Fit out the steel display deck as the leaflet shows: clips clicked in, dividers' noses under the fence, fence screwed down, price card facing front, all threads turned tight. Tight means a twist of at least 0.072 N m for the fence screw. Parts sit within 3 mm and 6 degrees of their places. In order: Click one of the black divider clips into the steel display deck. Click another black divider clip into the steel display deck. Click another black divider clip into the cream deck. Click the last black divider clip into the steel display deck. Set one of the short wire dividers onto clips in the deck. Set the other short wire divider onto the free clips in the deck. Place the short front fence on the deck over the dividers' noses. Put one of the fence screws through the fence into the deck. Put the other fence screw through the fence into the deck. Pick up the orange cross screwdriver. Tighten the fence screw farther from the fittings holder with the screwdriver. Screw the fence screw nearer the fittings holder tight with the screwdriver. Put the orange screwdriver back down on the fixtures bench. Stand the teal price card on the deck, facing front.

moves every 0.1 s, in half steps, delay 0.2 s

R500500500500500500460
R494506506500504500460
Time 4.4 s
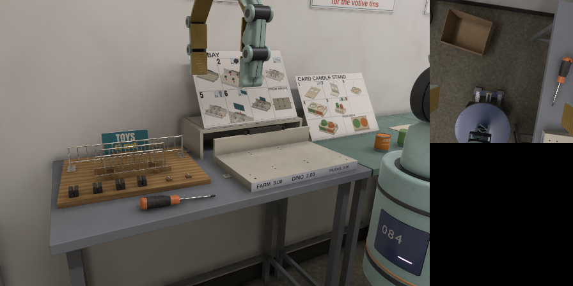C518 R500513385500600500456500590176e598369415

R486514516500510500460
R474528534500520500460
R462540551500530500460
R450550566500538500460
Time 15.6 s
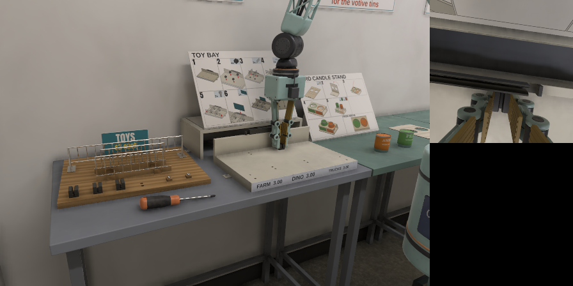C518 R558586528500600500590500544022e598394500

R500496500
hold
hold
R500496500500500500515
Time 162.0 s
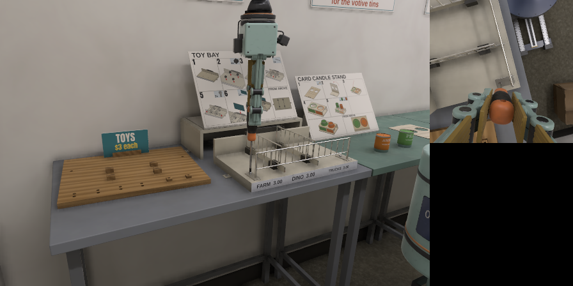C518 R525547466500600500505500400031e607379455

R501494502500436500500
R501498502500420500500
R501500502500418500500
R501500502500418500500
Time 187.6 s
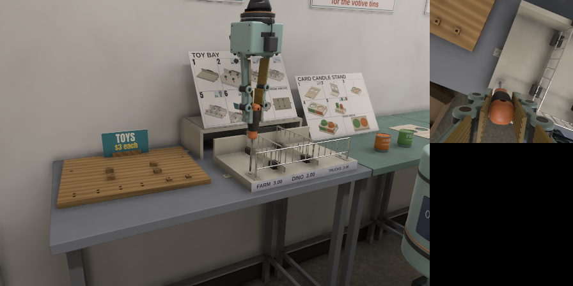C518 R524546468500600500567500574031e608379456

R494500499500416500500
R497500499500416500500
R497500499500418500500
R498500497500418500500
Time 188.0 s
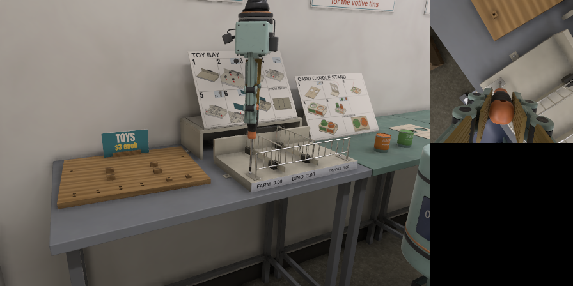C518 R524546468500600500512500599031e607379456

R498500497500416500500
R498500497500416500500
R500500500498416501500
R502500499498418501500
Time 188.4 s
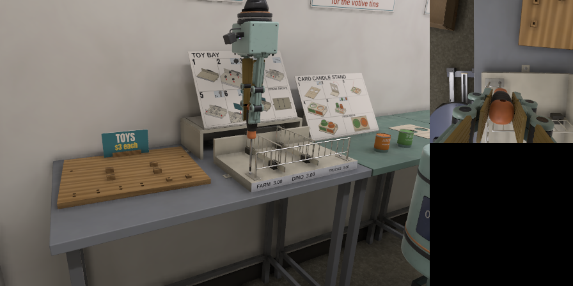C518 R523546468500600500460500592031e607379456

R499500496500418500500
R501500494501416502500
R501500497500416500500
R501498497500416500500
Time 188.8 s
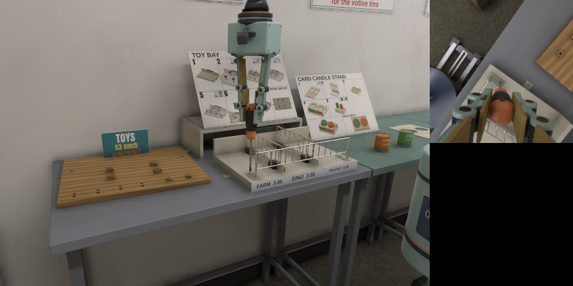C518 R523547467500600500411500546031e607379455

R501498497500416500500
R503500498500436500500
R502500499500468500500
hold
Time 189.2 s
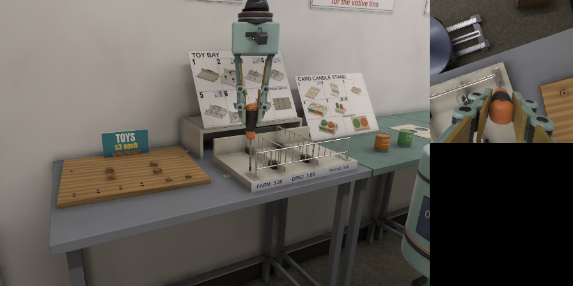C518 R523546467500600500400500495031e607379455

hold
R498500501500500500500
hold
hold
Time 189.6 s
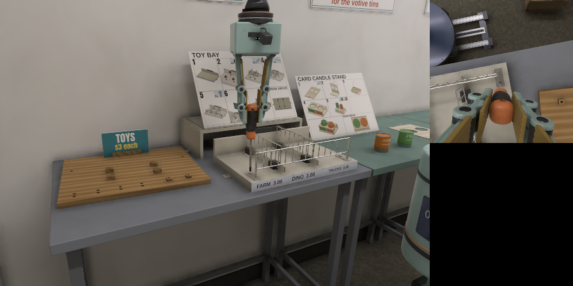C518 R523546466500600500401500488031e607379455

R502506499
R501512502500504500500
R499512503500532500500
R499504503500564500500
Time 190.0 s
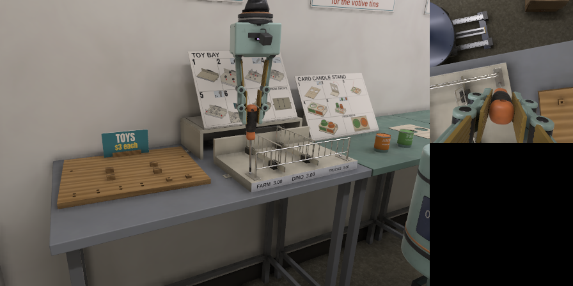C518 R523548467500600500401500488031e606380455

R499504503500580500500
R502504503500584500500
R502504503500584500500
R502504503500584500500
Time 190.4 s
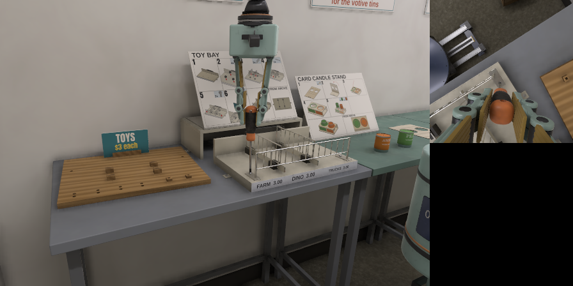C518 R523548467500600500405500532031e606380456

R498504501501582497500
R498504501501582497500
R502504503499584498500
R504504502500584500500
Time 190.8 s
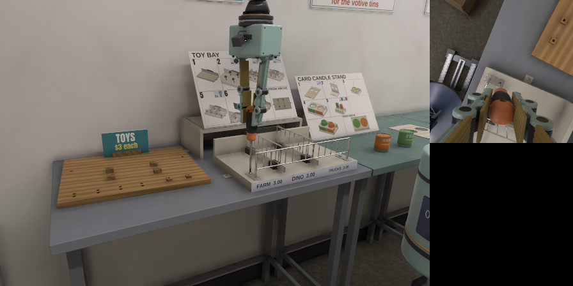C518 R523548468501600500447500585031e606380456

R503504501500584500500
R500504500501584497500
R504504499500584500500
R506504501498582501500
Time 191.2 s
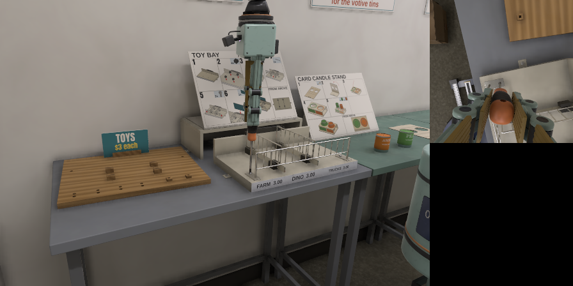C518 R524548468500600500497500600031e606380456

R503504498500582500500
R502504499499584498500
R502504499499584498500
R504504499498584501500
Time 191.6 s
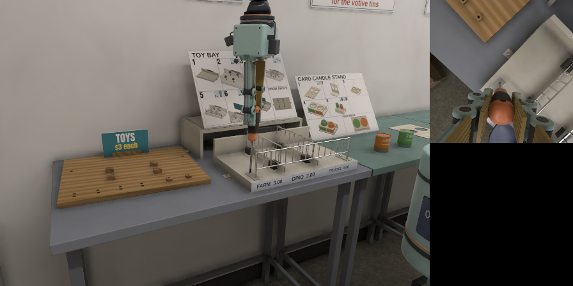C518 R524548468500600500561500579031e606379456

R502504496500584500500
R502504496500584500500
R502504496500582500500
R500504500497582499500
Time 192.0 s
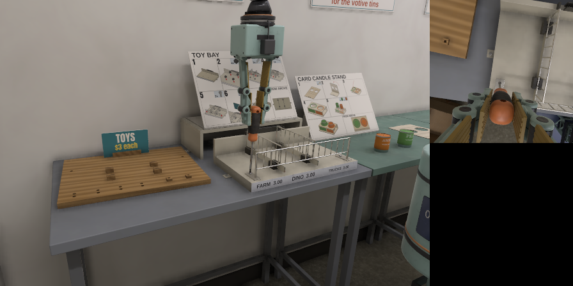C518 R525548468500600501595500530031e607379456

R503504498498584501500
R499502496500584500500
R499502496500584500500
R499502496500582500500
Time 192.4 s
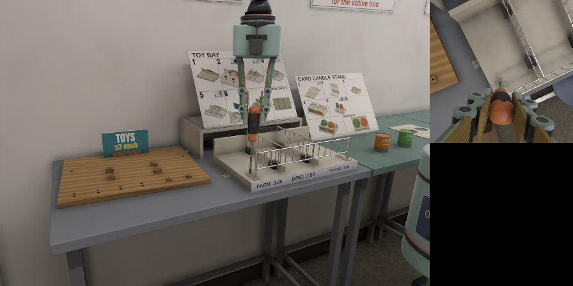C518 R525548468500600500598500478031e607379456

R501502497498582501500
R502502496499584503500
R499502498498584501500
R499502498498582501500
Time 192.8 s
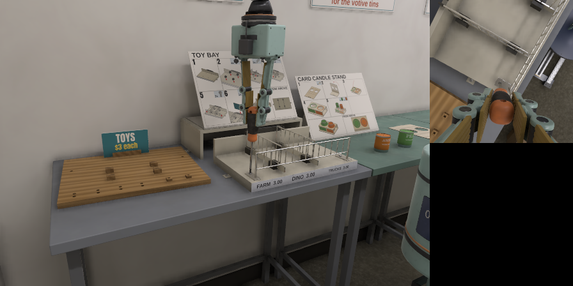C518 R525548467500600501562500421031e607379455

R499502498498582501500
R496502498500564500500
R497502499500532500500
hold
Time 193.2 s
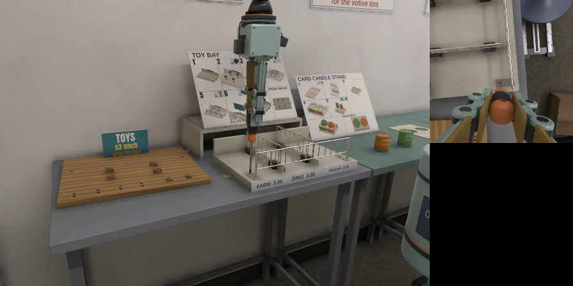C518 R525548466500600500515500401031e607379455

hold
R499502498500500500500
R500502500500500500500
R500498500
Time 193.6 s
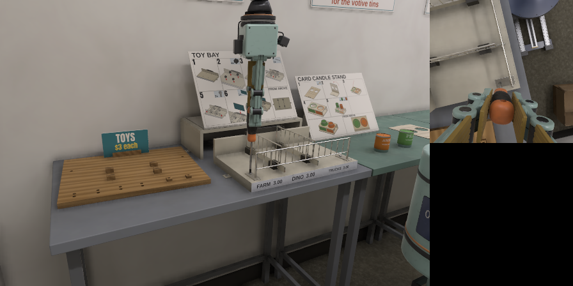C518 R525548466500600500507500400031e607379455

R501492502
R500488500500482500500
R504492502500448500500
R502498503500424500500
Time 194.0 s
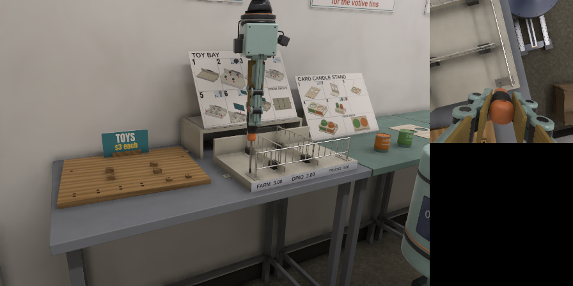C518 R525547466500600500511500401031e608379455

R502500503500418500500
R502500503500418500500
R502498503500418500500
R499498503500418500500
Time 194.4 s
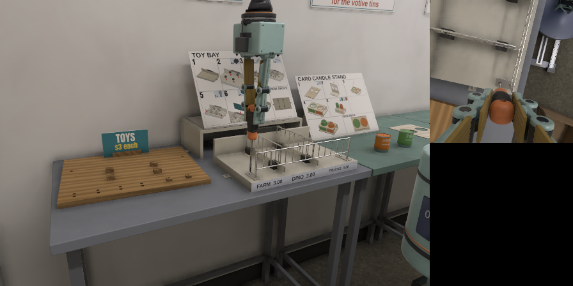C518 R526547467500600500557500418031e608379455

R499500503500418500500
R499500506500416500500
R498500504500416500500
R498500504500418500500
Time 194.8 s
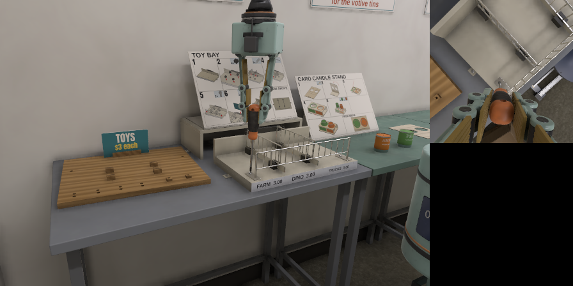C518 R526547468500600500596500472031e608379456

R499500503501416502500
R499500503501416502500
R497498502500416500500
R497500502500418500500
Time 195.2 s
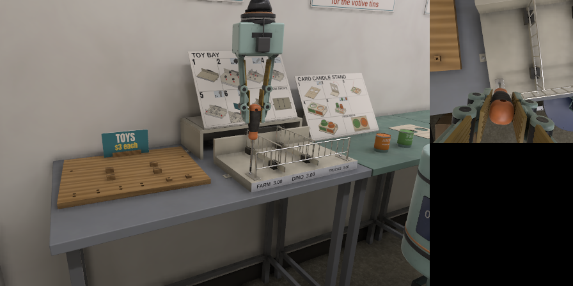C518 R525547468500600500597500525031e608379456

R498500501500418500500
R496500501500416500500
R496498501500416500500
R496500501500418500500
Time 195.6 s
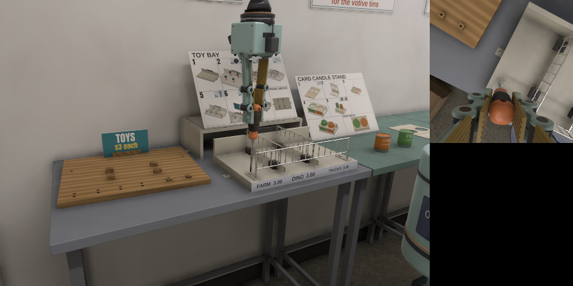C518 R525547469500600500559500581031e608379456

R496500498500418500500
R498500497501416502500
R496500498500416500500
R496498498500416500500
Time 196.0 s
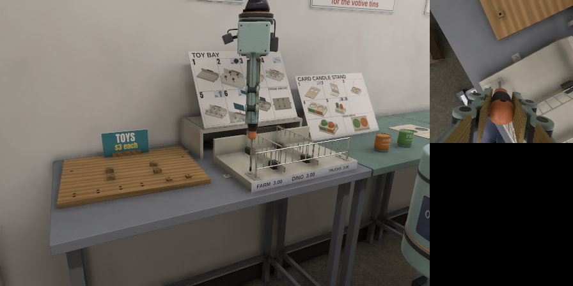C518 R524547469500600500510500599031e607379456

R496500498500416500500
R499500496500418500500
R501500494501418502500
R498500497500416500500
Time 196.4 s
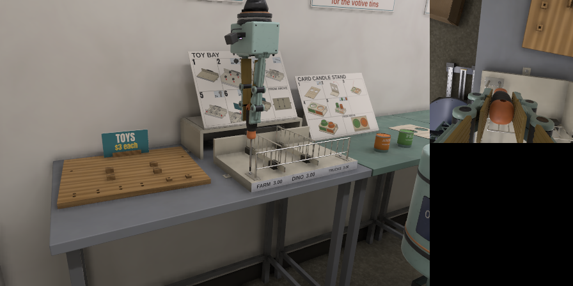C518 R523546468500600500445500583031e607379456

R501500497500416500500
R499500498499418498500
R501500494500418500500
R499500496500416500500
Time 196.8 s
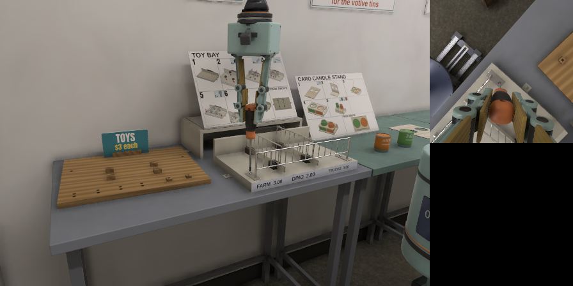C518 R523547467500600500410500544031e607379455

R502500496500422500500
R503498501498450501500
hold
hold
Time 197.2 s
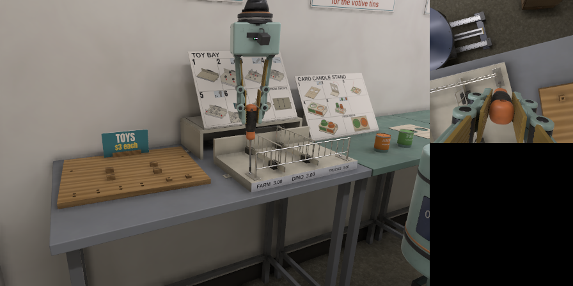C518 R523547466500600500401500486031e607379455

hold
R499508498502500499500
R499514498502504499500
R499514503500532500500
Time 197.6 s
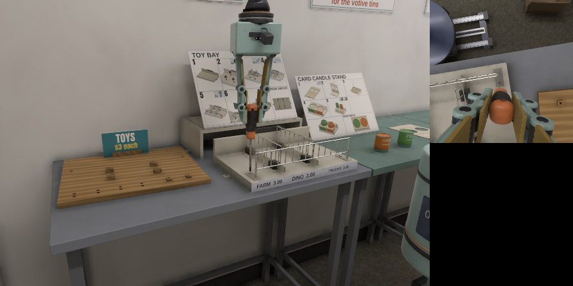C518 R524547467500600499401500485031e607379455

R499504503500564500500
R499504506500580500500
R498504501502584499500
R502504506500586500500
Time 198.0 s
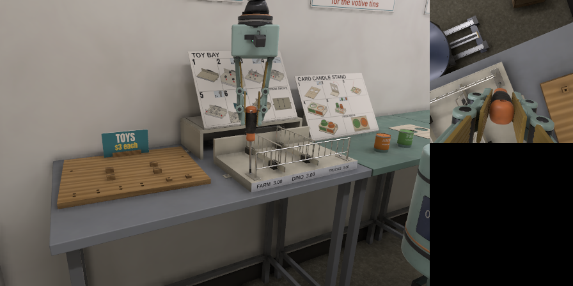C518 R523548467500600500402500522031e605380456

R504504502501586502500
R503504505500586500500
R501504502502586499500
R499504503501584497500
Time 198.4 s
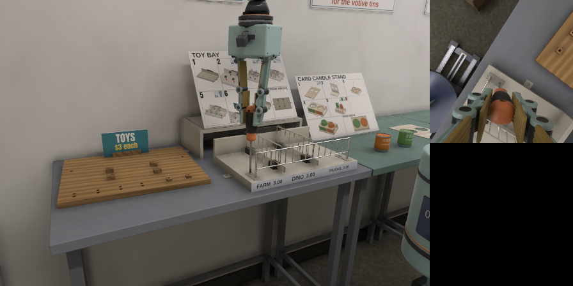C518 R523548468499600499428500569031e606380456

R504504502500584500500
R504504502500584500500
R504504502500584500500
R500504500501584497500
